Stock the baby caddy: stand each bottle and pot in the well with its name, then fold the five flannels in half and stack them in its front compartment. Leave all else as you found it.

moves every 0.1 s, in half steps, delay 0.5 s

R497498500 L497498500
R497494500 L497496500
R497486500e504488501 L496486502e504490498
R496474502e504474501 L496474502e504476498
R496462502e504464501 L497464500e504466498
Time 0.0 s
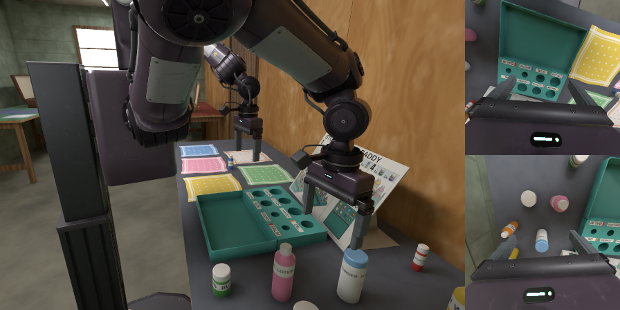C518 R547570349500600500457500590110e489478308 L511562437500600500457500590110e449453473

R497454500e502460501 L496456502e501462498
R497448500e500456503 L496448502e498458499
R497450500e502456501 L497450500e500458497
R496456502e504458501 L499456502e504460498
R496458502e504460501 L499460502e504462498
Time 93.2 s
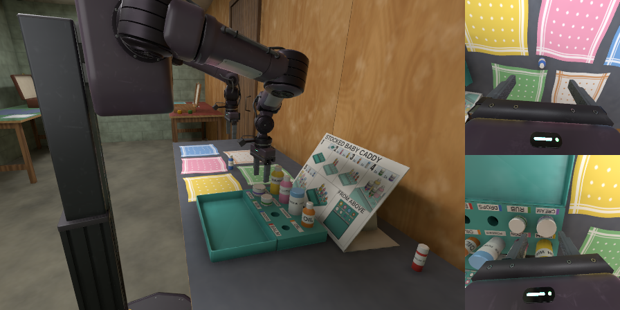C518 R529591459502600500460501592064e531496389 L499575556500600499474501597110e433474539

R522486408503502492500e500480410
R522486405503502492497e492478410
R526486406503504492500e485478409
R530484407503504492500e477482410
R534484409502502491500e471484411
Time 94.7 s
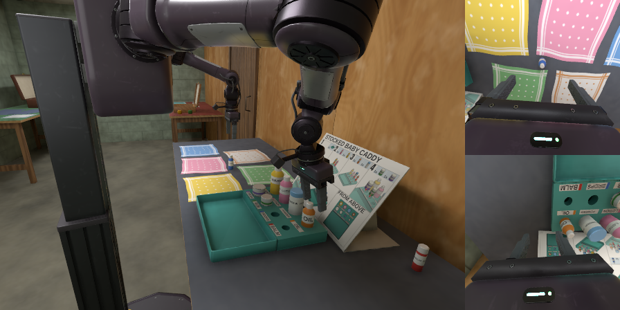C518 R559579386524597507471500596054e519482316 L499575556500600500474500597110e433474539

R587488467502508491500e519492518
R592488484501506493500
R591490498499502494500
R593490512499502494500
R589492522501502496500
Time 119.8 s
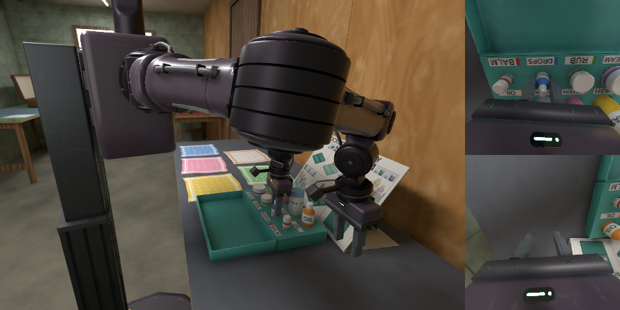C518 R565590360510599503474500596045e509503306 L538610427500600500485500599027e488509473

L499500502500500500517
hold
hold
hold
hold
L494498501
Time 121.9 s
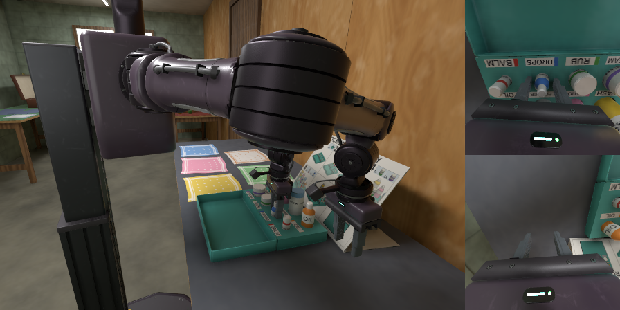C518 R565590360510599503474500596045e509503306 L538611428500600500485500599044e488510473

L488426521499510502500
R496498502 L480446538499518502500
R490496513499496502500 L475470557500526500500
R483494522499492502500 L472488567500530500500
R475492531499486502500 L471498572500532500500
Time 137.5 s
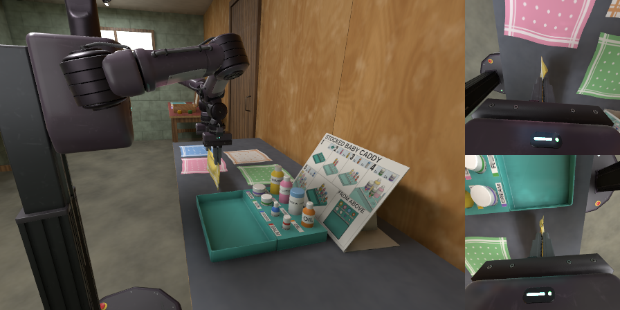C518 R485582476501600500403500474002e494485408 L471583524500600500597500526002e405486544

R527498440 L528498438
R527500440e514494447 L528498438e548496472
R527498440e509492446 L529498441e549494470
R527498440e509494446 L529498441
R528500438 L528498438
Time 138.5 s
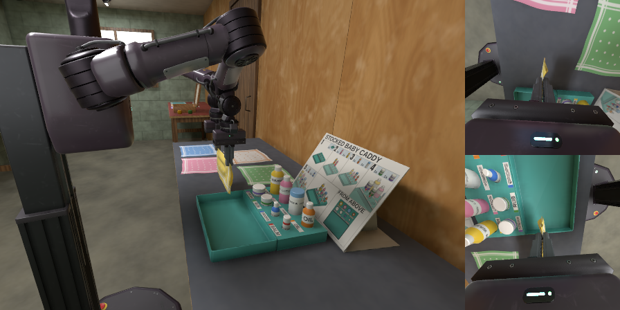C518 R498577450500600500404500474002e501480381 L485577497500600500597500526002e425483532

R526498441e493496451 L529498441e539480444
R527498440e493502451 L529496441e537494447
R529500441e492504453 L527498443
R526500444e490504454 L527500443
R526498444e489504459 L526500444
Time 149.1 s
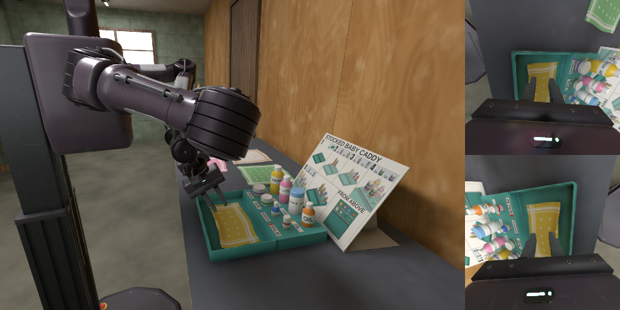C518 R493593412542590511413543478030e499511345 L479594456544589512586455523029e444493514

R539480587496502518500e502468578 L539484579496500518500
R538482584495502519500e499490576 L536484580496500518500
R537482583497502520504e493484583 L538482578496502518504
R533484577496502518500e484472592 L538482578498502516500
R531484570497502513500e480482586 L537482575496502515500
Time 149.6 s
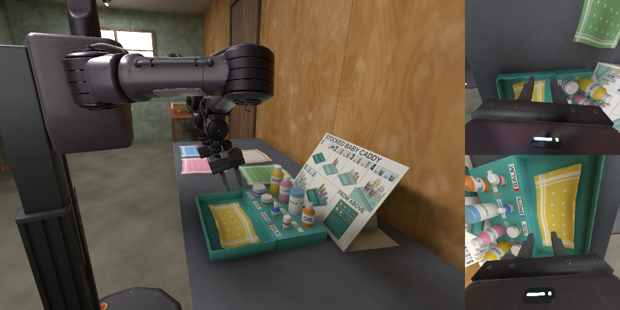C518 R504588436525597506406525477034e505493368 L490589478528596507593471523033e432488528

R527486557499500512500 L532484569496500515500
R522488543500500510500 L528486561497500513500
R513492528499502507500 L524490550499502512500
R508494516 L519490538499500507503
R502496507500500500500 L513492526501500506500
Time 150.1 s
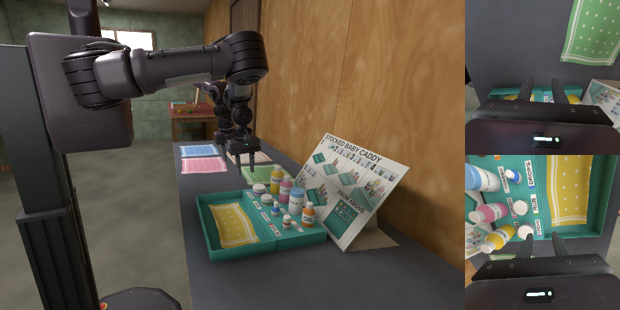C518 R515584459507600501403507478038e501488391 L501585501512599503597488522037e432486528

L505494517
L501496506
L499496502500500500500
L498498499
hold
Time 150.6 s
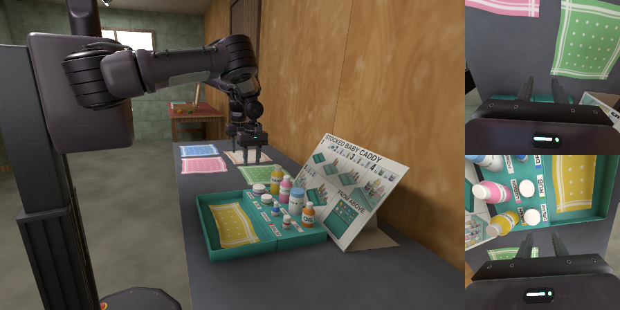C518 R520582469500600500402500479038e498489401 L509583515501600500598499522037e437487522

hold
hold
hold
hold
R498500496 L497498495
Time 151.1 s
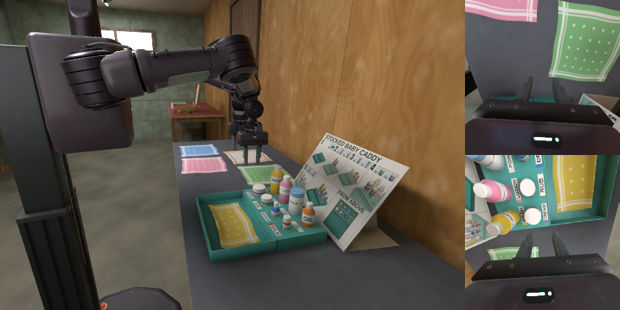C518 R519582469500600500402500479038e498489401 L509582517500600500598500521040e438487521

R499500494
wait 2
R497498498
hold
B502502500
B508505500
B516510500
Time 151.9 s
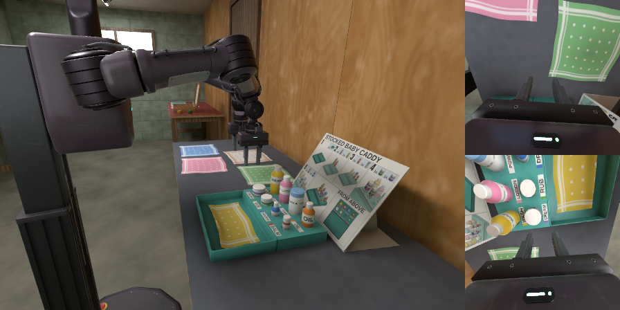C518 R519582468500600500402500479038e499489400 L509582517500600500598500521040e438487521

B524514500
B530518500
B535521500
B538524500
B540525500
B541525500
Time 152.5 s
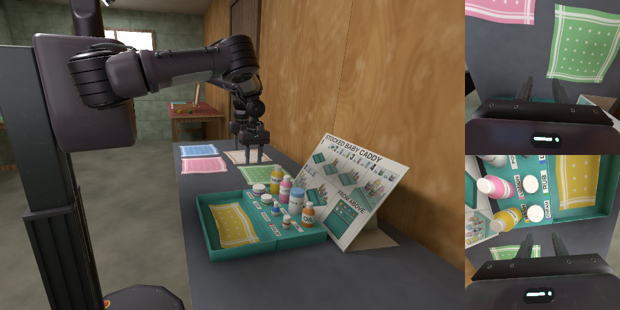C518 R523582474501600500402501479038e503489407 L513582522500600500598500521040e442487527

B541525500
B539524499
B535521499
B530518500
B524515500
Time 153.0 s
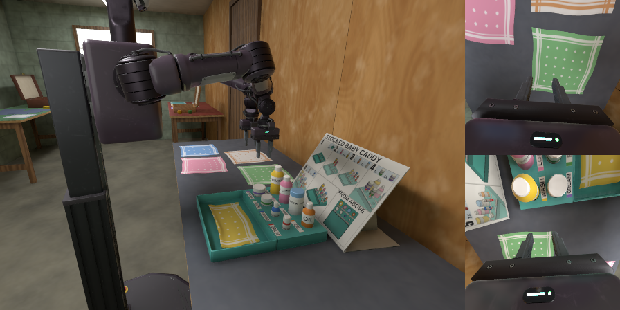C518 R537582496500600500402500479038e516489428 L527582544500600500598500521040e455487548

B517511500
B510506500
hold
hold
hold
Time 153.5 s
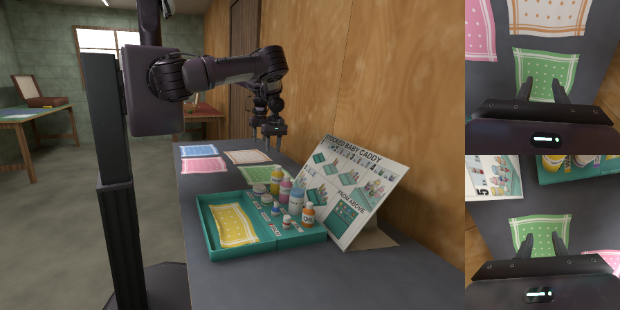C518 R549582514500600500402500479038e528489445 L539582562500600500598500521040e467487567

hold
hold
hold
hold
hold
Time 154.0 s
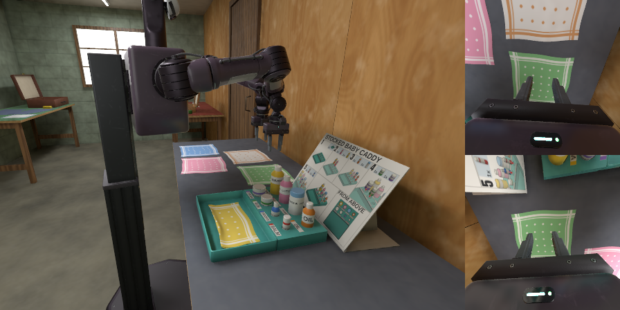C518 R550582515501600500402501479038e529489447 L540582563500600500598500521040e469487569

hold
hold
R498510499 L497510498
R498524499 L497524498
R497538498 L497538498
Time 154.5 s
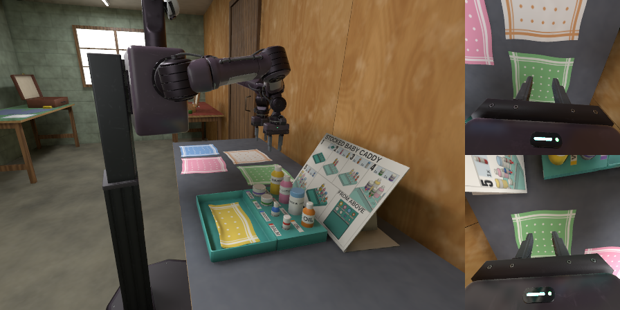C518 R550582516500600500402500479038e529489448 L540582564500600500598500521040e469487569

R498548496 L497548498
R498558496 L497556498
R498560496 L496560499
R498560496 L497562498
R497560498 L495562496
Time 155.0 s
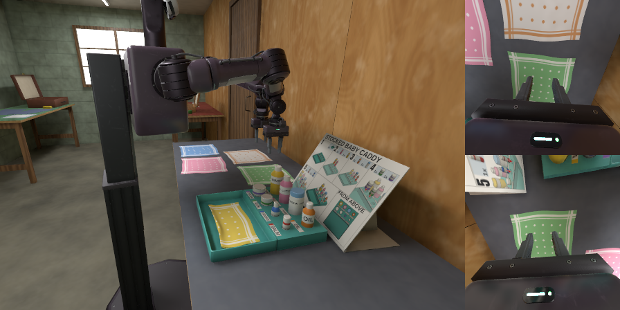C518 R550587516500600500402500479038e530492449 L540587564500600500598500521040e470490569

R495562496 L495560496
R497560495 L497558498
R497550498 L496550499
R497540498 L496540499
R498528499 L497526498
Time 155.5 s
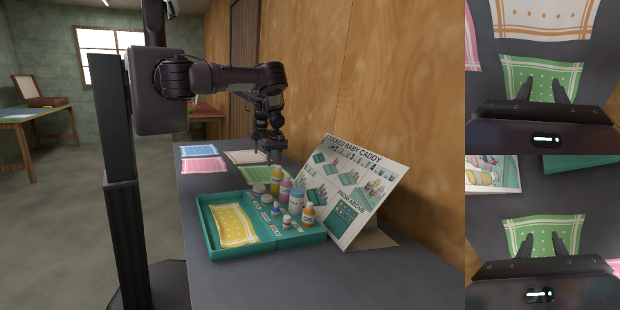C518 R550604516500600500402500479038e529502451 L540604564500600500598500521040e472500567

R498518496e492510514 L497516498
R498512496 L497512498
R498510499 L496512499
R497510498 L497510498
R497510498 L497510498
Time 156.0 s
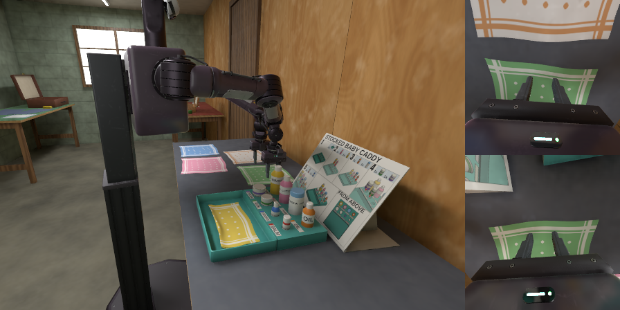C518 R550617515500600500402500479038e527511454 L540617564500600500598500521040e474509564

R500510497 L497510498
R500510497 L497510498
hold
L498504499500500500497
L498504499500500500496
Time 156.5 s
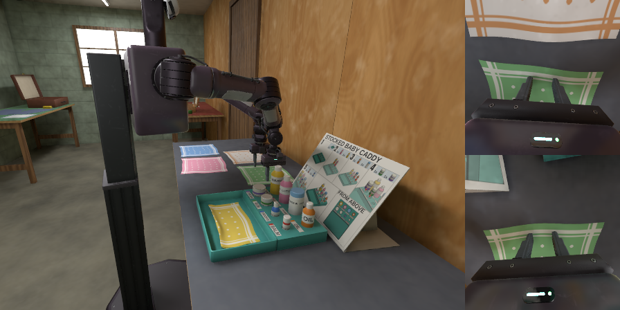C518 R550621515500600500402500479038e526512455 L539621563500600500598500521040e474511562

L497504498500500500509
hold
hold
R497502498500500500496 L497504498500500500497
hold
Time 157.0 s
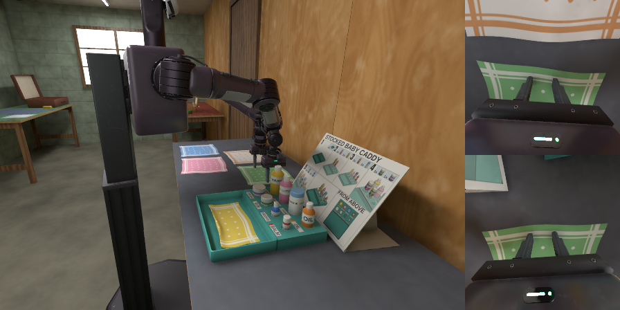C518 R550622515501600500402500479038e526513456 L539622563500600500598500521037e475512561

hold
hold
hold
hold
R498502499500500500495 L496504499498500499495
hold
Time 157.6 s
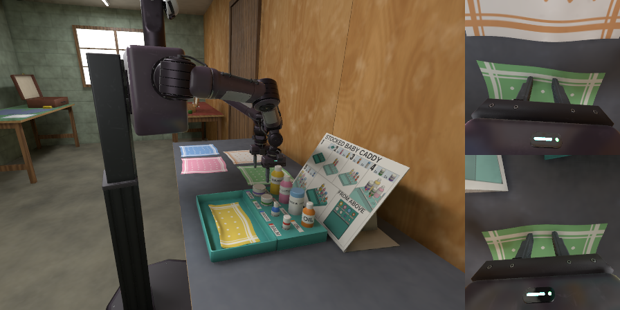C518 R550622515500600500402500479038e526513456 L540622563500600500598500521039e475512561

hold
hold
R500502497501500498494 L497504498500500500495
hold
R500502497500500500500
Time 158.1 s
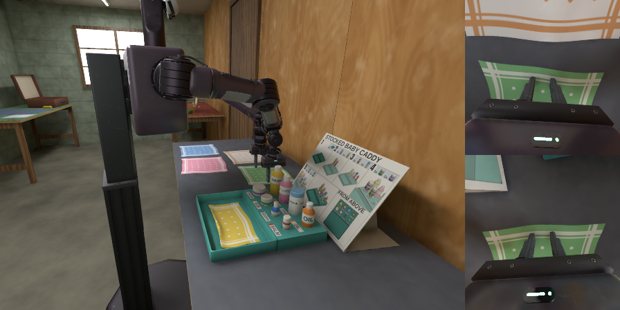C518 R550622515500600500402500479030e525513456 L539622563501600500598500521030e475512562

hold
R498502499500500500495 L498504499500500500494
hold
hold
hold
